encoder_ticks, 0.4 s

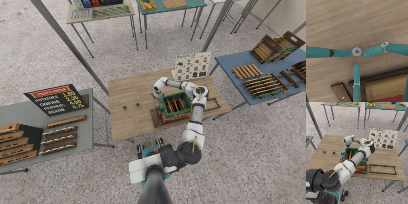R joints 96 41 -116 81 -84 67 -4, 590 -206 4, 0 0 -100, -74 -67 0, 31, tips 0 -22 167, 19 11 167, -19 11 167. Torso joints 309. Base. Camera 97 -24 1053, 42 -11 -90, -26 -97 0
3143,2512,733,2965,1091,2807,2004,31,0,-22,167,19,11,167,-19,11,167,309,0,0,2048

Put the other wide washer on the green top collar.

3124,2523,735,2967,1078,2771,2000,31,0,-22,168,19,11,167,-19,11,167,309,0,0,2048
